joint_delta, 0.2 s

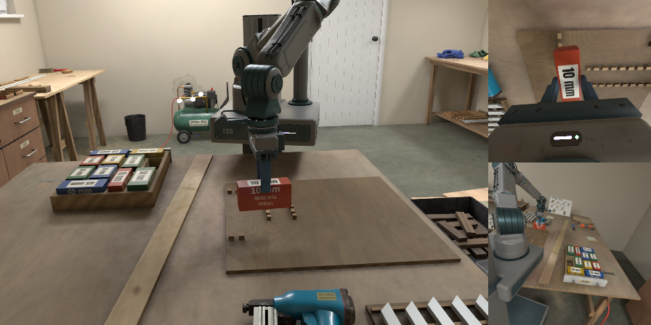R joints -47 56 -52 95 52 57 47, 597 124 136, 0 1 -100, -95 -33 0, 41. Torso joints 589. Base. Camera 1427 267 485, -92 -21 -34, -21 98 -3

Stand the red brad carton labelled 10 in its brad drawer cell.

R512439503582471464369490
